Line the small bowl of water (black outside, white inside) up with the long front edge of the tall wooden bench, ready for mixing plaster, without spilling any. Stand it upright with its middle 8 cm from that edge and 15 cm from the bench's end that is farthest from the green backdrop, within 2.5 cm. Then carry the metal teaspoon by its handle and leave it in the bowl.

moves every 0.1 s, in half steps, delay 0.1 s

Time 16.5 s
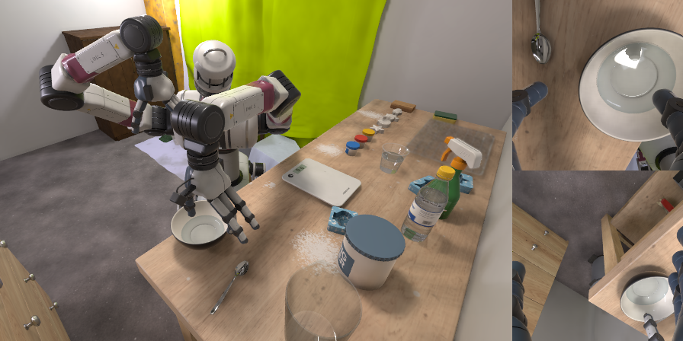C536 R434587414500600500600500504126t500425645i523574647m500574647r477574647e365565430 L473613352502600491415506552091t500558646i523398629m500450647r477398629e513566425

L533498459489500498500t500492499m500512490
L535496458489500498500t500491499m500513485
L535496458489500498500t500491498m500511488
L535500458490498495500t500491495m500510494
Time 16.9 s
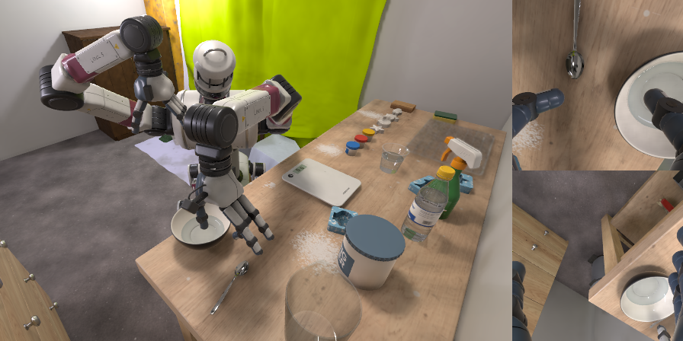C536 R434587414500600500600500504126t500425645i523574647m500574647r477574647e365565430 L481612344503599484415511551066t500550645i523398629m500467635r477398629e514569423

L533508459491498497500t500491492m500510498
L530516461492500495500t500490489m500512500
L524530467497500495500t500488488m500505500
L517542475501500494500t500490491m500505499
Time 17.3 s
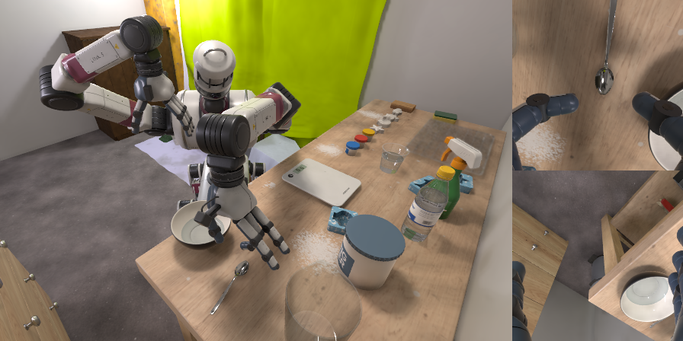C536 R434587414500600500600500504126t500425645i523574647m500574647r477574647e365565430 L488614335506597479415516550040t500537636i523398629m500479631r477398629e513573421

L511550481504500495500t500492495
L510550486504500495500t500494499m500503500
L505540492503500498500t500495500
L501528494503500498500t500493501
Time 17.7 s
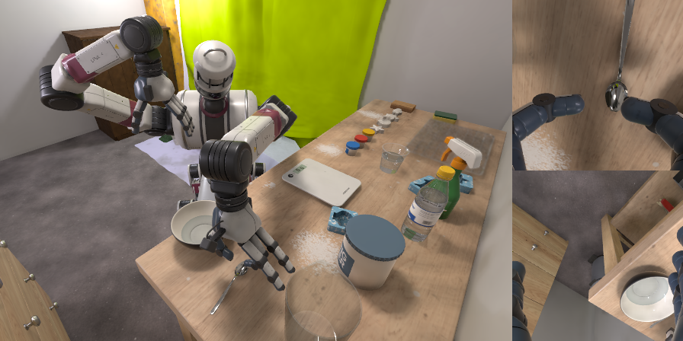C536 R434587414500600500600500504126t500425645i523574647m500574647r477574647e365565430 L490624332509598481415518550028t500527628i523398629m500482630r477398629e511580417

L501514497
Lt500495500
Lt500500499m500501499
Lt500498498i500501501m500505497r500502502
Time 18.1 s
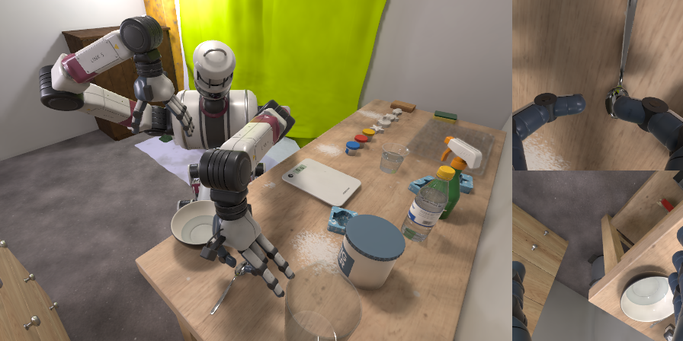C536 R434587414500600500600500504126t500425645i523574647m500574647r477574647e365565430 L490627331510598482416517551021t500521629i523398629m500483631r477398629e510583416

Lt500500499i500500501m500501499r500499500
L499504498t500497499i500501501m500503499r500502502
L494510499t500498501i500499500m500497502r500500499
L486524500501502502500
